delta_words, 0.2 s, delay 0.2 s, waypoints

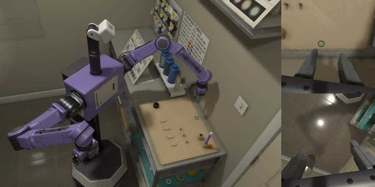R -169 965 513, 0 100 0, 59 0 81, 94. L 473 1167 1119, 0 100 0, -9 0 100, 46. Base. Camera 1366, 5 72 70, 100 -7 0

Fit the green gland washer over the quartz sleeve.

R right 1 L right 17 down 60 near 9 ccw 4 open 1 B500500499
